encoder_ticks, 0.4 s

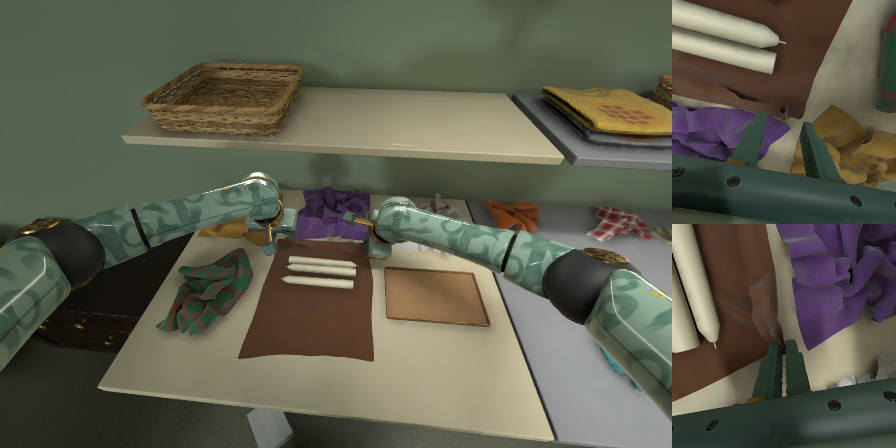R joints 71 14 -90 67 70 -60 -14, 603 -33 852, 42 21 -88, 90 1 43, 6. L joints 70 33 -82 80 77 -80 75, 589 198 879, 34 0 -94, -1 100 -1, 38. Torso joints 368. Base. Head 6 46. Camera 136 8 1406, 69 7 -72, 10 -100 0
2854,2208,1024,2808,2839,1363,1883,6,2845,2425,1115,2964,2923,1143,2900,38,368,0,0,2048,2112,2569

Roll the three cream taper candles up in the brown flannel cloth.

2854,2208,1024,2808,2839,1363,1883,7,2825,2388,1118,2876,2897,1197,2843,34,368,0,0,2048,2112,2570
